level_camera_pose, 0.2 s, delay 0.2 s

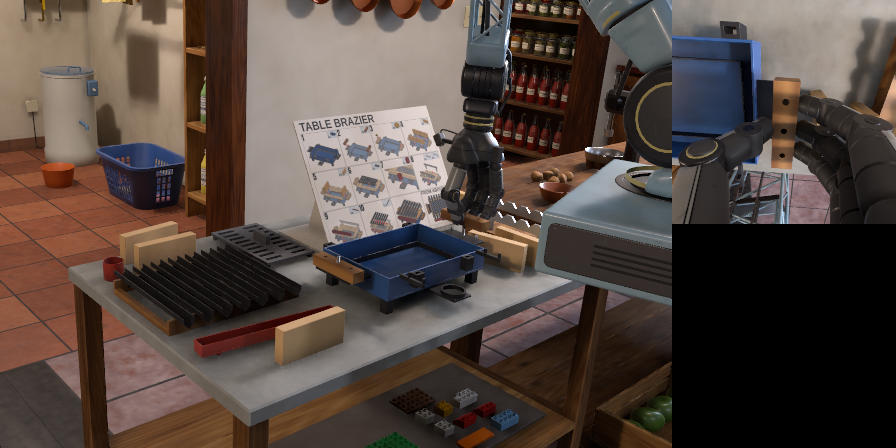R 296 483 1490, -3 100 -3, 75 4 66, 21, tips 0 -23 175, 30 22 178, 0 21 178, -30 21 178. Base. Camera 599, 2 33 94, 100 -5 0
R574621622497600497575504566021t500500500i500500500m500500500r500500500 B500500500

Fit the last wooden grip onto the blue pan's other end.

R574626622497600497575505566006t500516494i500490496m500491497r500490497
